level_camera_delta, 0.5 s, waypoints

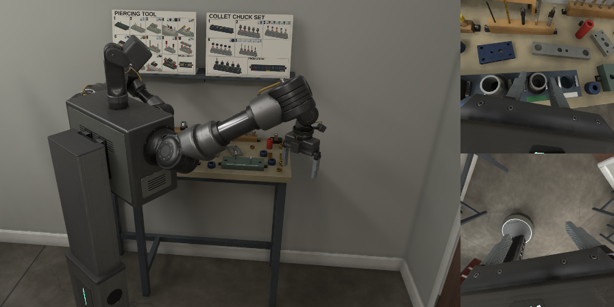R 248 715 1269, 0 100 0, 73 0 -68, 110. L -265 940 1869, 23 74 63, 94 1 -35, 44. Base. Camera 1032, 1 46 89, 100 -1 0

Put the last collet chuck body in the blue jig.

R500500500 L501466547500499499504 B500500500
